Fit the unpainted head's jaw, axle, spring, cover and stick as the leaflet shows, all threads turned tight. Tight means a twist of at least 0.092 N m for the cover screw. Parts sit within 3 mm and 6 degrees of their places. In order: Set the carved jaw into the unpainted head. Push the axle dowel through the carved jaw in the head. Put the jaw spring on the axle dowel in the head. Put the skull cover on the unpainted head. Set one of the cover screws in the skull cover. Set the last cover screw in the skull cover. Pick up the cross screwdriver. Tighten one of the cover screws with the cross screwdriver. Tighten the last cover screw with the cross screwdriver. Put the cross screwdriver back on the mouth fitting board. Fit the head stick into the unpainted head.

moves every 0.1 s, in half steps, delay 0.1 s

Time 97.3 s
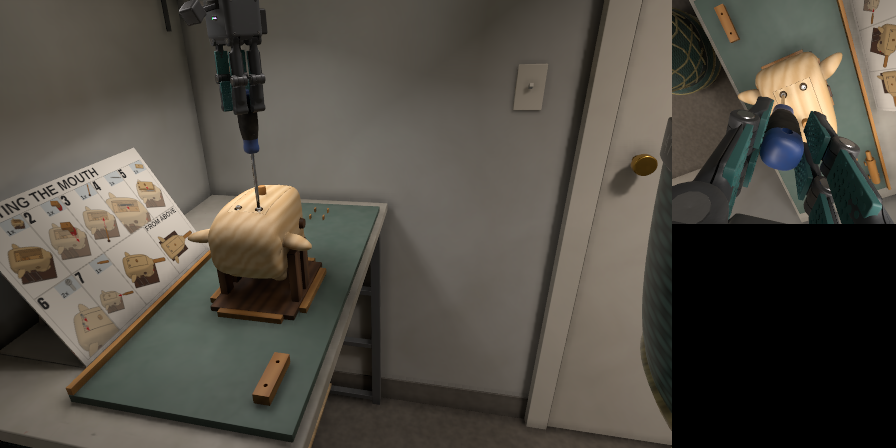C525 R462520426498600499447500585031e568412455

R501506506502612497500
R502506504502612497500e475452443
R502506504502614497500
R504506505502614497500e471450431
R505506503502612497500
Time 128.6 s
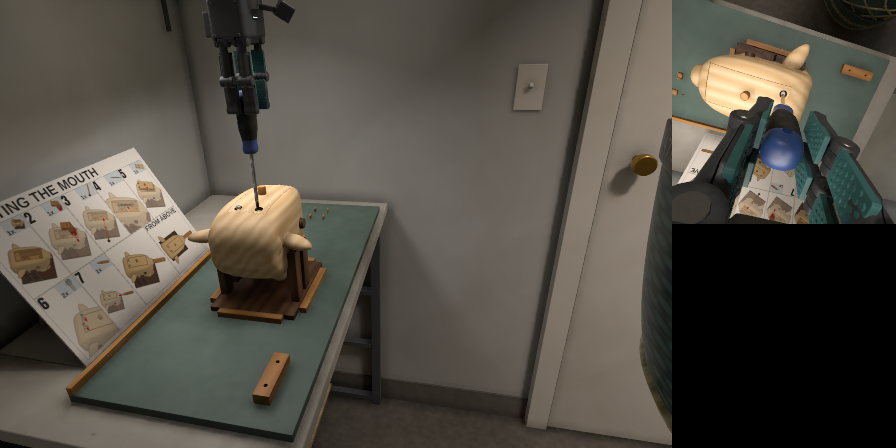C525 R464521426500600500476500403031e573438472

R499510497500524500500
R498508496502558501500e498492496
R498506496502590501500e495484492
R498506496502602501500
R497506498502604501500e496476488
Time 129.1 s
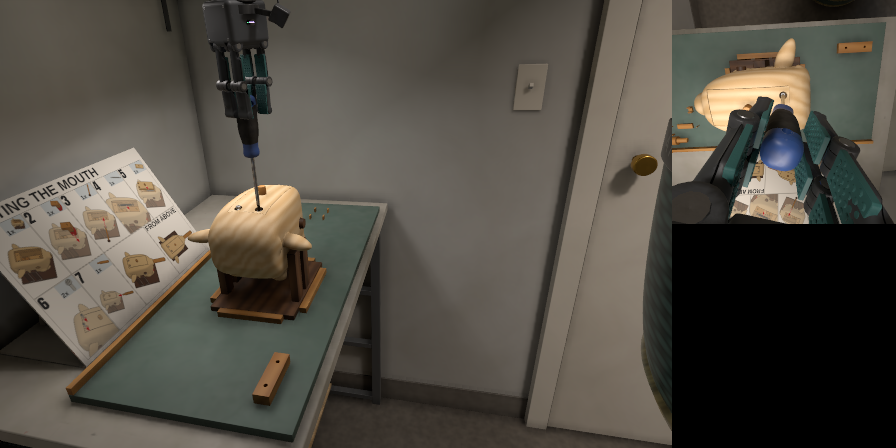C525 R464522426500600500438500422031e572436471

R497506498502604501500
R496506499502606501500
R496506499503604499500e490472482
R496506502503604499500
R496506502501606498500
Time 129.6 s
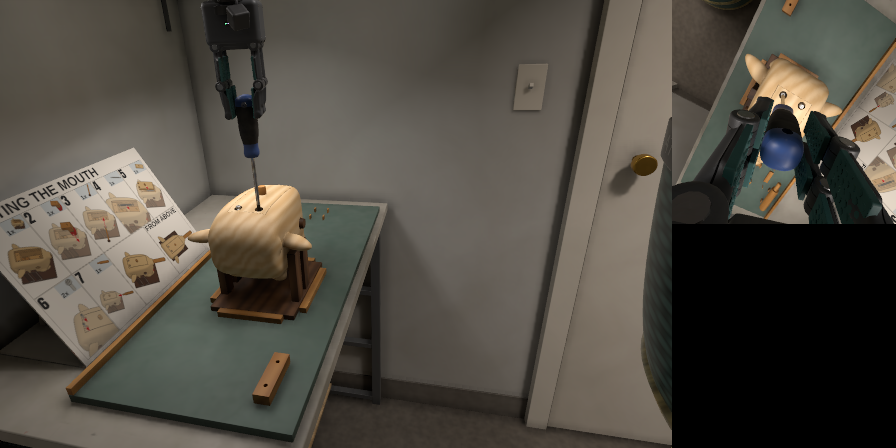C525 R463522425499600500400499509031e570428466

R497506505501608498500e489466476
R498506503501608498500
R499506504501612498500e489464473
R499506504501612498500
R501506506501610498500e486460467
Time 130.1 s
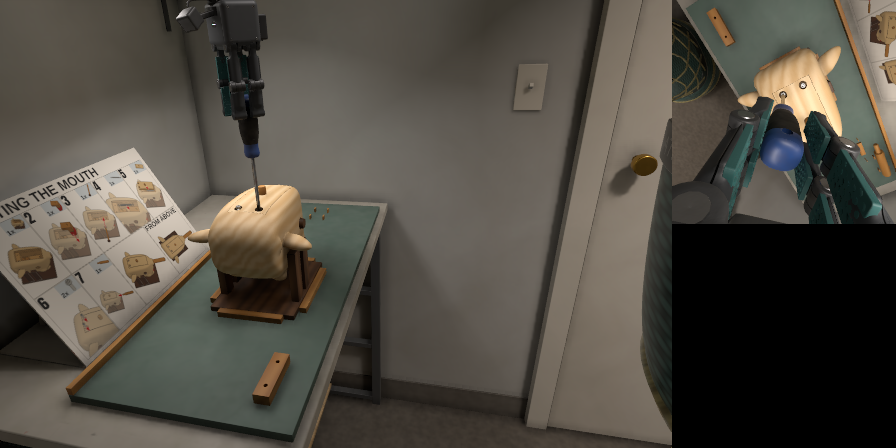C525 R462522426499600500455500589031e569419460

R501506506501610498500
R503506507501612498500e484456459
R503506507501614498500
R504506505502616497500e479452448
R505506503502616497500
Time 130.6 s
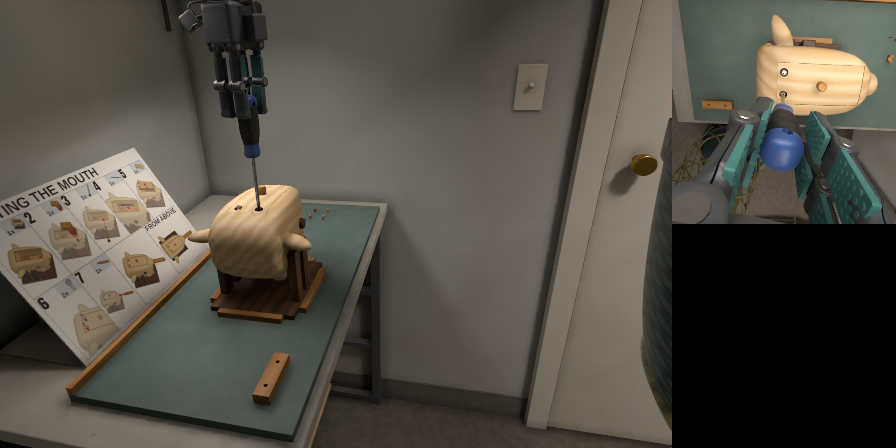C525 R462522428498600500555501583031e566407450

R507506504502616497500e475448436
R507504504502614497500e471450431
R508504503502616497500e468448422
R506504502502608497500e466452420
R504504501502568497500
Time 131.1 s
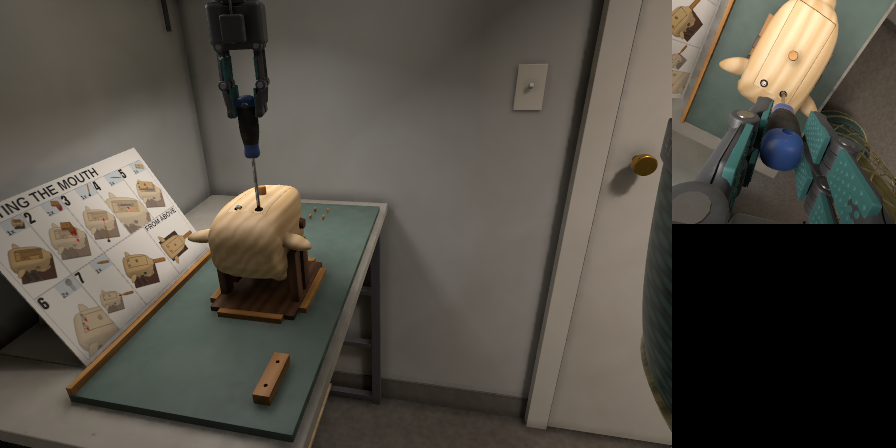C525 R463522428498600499599502490031e561394434

hold
R503504502502504497500
hold
R502502501
R501494498
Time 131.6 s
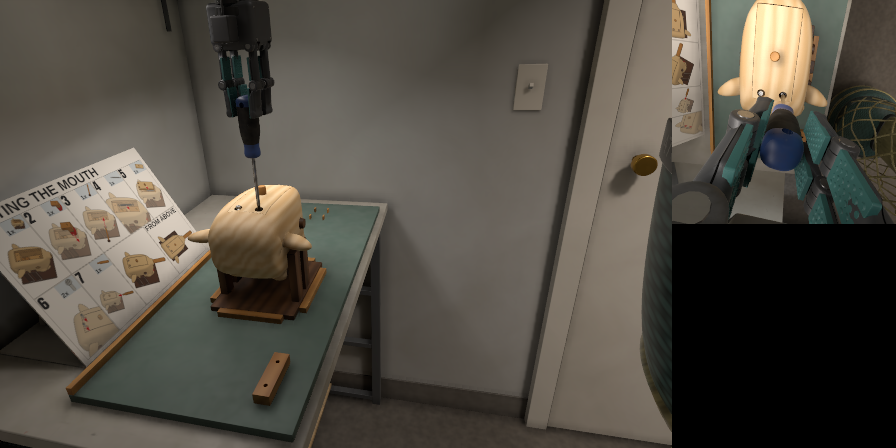C525 R464522428498600499592501461031e559390428

R501486498502492497500
R498486499502454497500e512516529
R496494499499414497500e521538564
R494500501498396499500
R493500500497394501500e523550567
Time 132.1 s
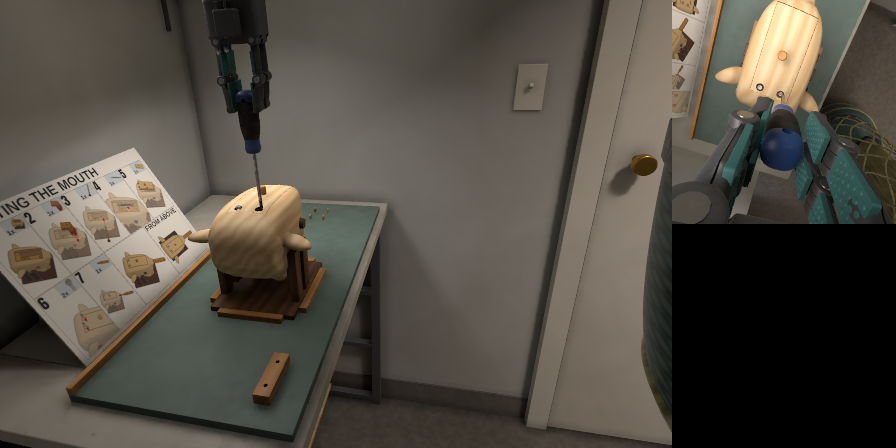C525 R464520428501600501600499493031e561393433

R493500496497394501500
R495498492500394500500e517550559
R497500493500392500500e514550555
R496500495498394499500
R496500495498394499500e510546543
